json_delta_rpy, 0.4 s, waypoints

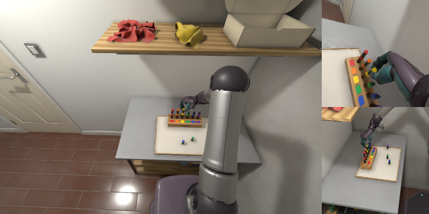R 611 7 166, 0 7 -100, 71 71 5, 7, tips 15 37 124, 24 60 125, 5 57 125, -10 43 56, -22 42 51. Base. Camera 21 156 868, 65 2 -76, 3 -100 0

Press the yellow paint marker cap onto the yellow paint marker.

{"arm": {"position": {"x": 0.0, "y": 0.4, "z": -9.7}, "grip": 0.00, "thumb": {"thumb_x": 2.0, "thumb_y": 12.0, "thumb_z": -4.0}, "index": {"index_x": -1.0, "index_y": -9.0, "index_z": -3.0}, "middle": {"middle_x": 0.0, "middle_y": -4.0, "middle_z": -2.0}, "ring": {"ring_x": -0.3, "ring_y": -0.6, "ring_z": 0.1}, "little": {"little_x": 0.4, "little_y": 0.0, "little_z": -0.1}}, "base": {"forward": -0.1, "left": 0.0, "turn_left": 0.0}}
